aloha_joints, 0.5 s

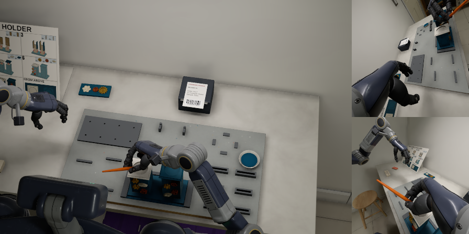R joints 52 59 -56 117 94 -78 26, 371 -46 209, -31 54 -78, 76 64 15, 3, tips 15 37 124, 24 55 126, 6 55 125, -10 42 57, -20 38 53. L joints 56 78 -49 92 92 -96 -22, 483 241 222, 1 0 -100, -58 82 0, 60, tips 14 -9 124, 24 -84 125, 6 -84 125, -10 -40 66, -21 -39 60. Torso joints 486. Base. Camera -415 -357 1621, 57 12 -81, 18 -98 -2
[0.972, 1.363, -0.858, 1.597, 1.612, -1.676, -0.384, 0.63, 0.014, -0.009, 0.124, 0.024, -0.084, 0.125, 0.006, -0.084, 0.125, -0.010, -0.040, 0.066, -0.021, -0.039, 0.060, 0.905, 1.031, -0.979, 2.047, 1.644, -1.357, 0.449, 0.03, 0.015, 0.037, 0.124, 0.024, 0.055, 0.126, 0.006, 0.055, 0.125, -0.010, 0.042, 0.057, -0.020, 0.038, 0.053, 0.486, 0.000, 0.000, 0.000]

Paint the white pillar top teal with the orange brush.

[0.972, 1.362, -0.858, 1.597, 1.611, -1.675, -0.384, 0.62, 0.015, -0.009, 0.124, 0.024, -0.084, 0.125, 0.006, -0.084, 0.125, -0.010, -0.041, 0.065, -0.021, -0.039, 0.060, 0.877, 1.091, -0.939, 1.973, 1.678, -1.379, 0.467, 0.00, 0.021, 0.078, 0.100, 0.019, 0.034, 0.116, 0.005, 0.037, 0.114, -0.011, 0.042, 0.056, -0.019, 0.038, 0.054, 0.486, 0.000, 0.000, 0.000]
